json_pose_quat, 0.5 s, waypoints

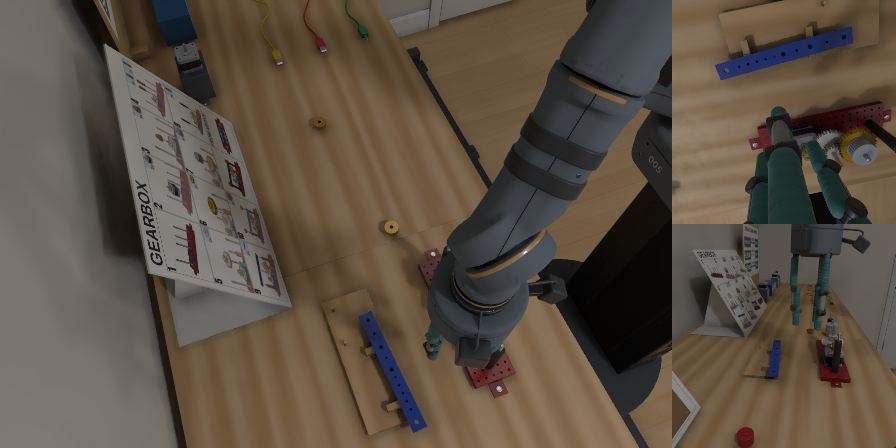R 476 80 131, 0 0 -100, 53 -85 0, 46. Base. Camera 666 251 868, -12 -48 -87, -95 32 -5
{"arm": {"position": [0.476, 0.080, 0.131], "rotation": [0.001, -0.961, -0.275, 0.000], "gripper": 0.046}, "base": [0.000, 0.000, 0.000]}

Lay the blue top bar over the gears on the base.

{"arm": {"position": [0.548, 0.058, 0.068], "rotation": [0.000, -0.956, -0.295, 0.000], "gripper": 0.058}}
